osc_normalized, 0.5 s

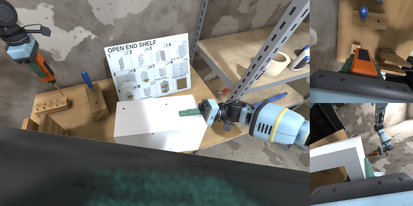R 389 -50 169, -26 97 0, 15 4 99, 18. L 459 509 261, 0 1 -100, -90 -44 0, 42. Base. Head 9 53. Camera 97 11 626, 59 9 -80, 15 -99 0

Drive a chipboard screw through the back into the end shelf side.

[0.169, 0.045, -0.221, -0.149, 0.558, 0.021, 1.00, -0.016, 0.231, -0.003, -0.003, 0.006, 0.541, 0.42, 0.000, 0.000, 0.000, 0.000, 0.000]
